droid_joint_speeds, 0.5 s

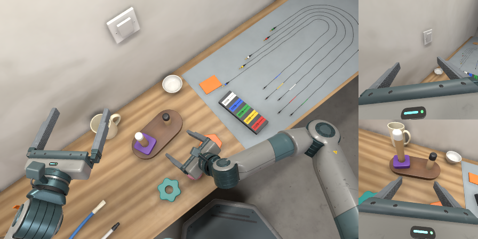R joints 71 -5 -87 121 -149 83 65, 421 286 52, 41 63 -65, 83 -55 0, 108. L joints 81 125 -42 144 83 -48 -136, 387 509 393, 95 9 -29, 10 -100 1, 128. Torso joints 574. Camera 205 177 961, 33 13 -94, 14 -99 -9

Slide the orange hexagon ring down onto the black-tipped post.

[-0.02, 0.26, 0.03, 0.38, -0.03, 0.35, 0.25, 0.16, 0.00, 0.00, 0.00, 0.00, 0.00, 0.00, 0.00, 0.00, 0.000]
